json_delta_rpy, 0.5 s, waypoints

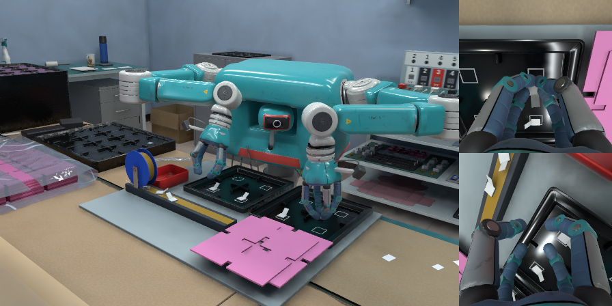R 422 -43 823, 43 -6 -90, -81 42 -41, 35, tips 0 -24 123, 25 0 123, 0 24 123, -25 0 123. L 453 296 805, 2 14 -99, 82 57 10, 13, tips 0 6 123, 7 0 123, 0 -20 125, -13 0 123. Base. Camera 1293 535 1219, -82 -48 -31, -51 86 2

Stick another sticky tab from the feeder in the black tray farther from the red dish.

{"right": {"position": {"x": 27.0, "y": -3.4, "z": 10.9}, "rotation": {"roll": 18.6, "pitch": 11.3, "yaw": -46.1}, "thumb": {"thumb_x": 0.0, "thumb_y": 0.1, "thumb_z": 0.0}, "index": {"index_x": 0.7, "index_y": 0.0, "index_z": 0.0}, "middle": {"middle_x": 0.0, "middle_y": 0.1, "middle_z": 0.0}, "ring": {"ring_x": -0.6, "ring_y": 0.0, "ring_z": -0.2}}, "left": {"position": {"x": 0.3, "y": -0.5, "z": 0.1}, "rotation": {"roll": 0.1, "pitch": 0.2, "yaw": 0.0}, "grip": 0.00, "thumb": {"thumb_x": 0.0, "thumb_y": -2.2, "thumb_z": -1.7}, "index": {"index_x": -4.0, "index_y": 0.0, "index_z": -2.8}, "middle": {"middle_x": 0.0, "middle_y": 10.1, "middle_z": -3.8}, "ring": {"ring_x": 5.2, "ring_y": 0.0, "ring_z": -2.3}}}
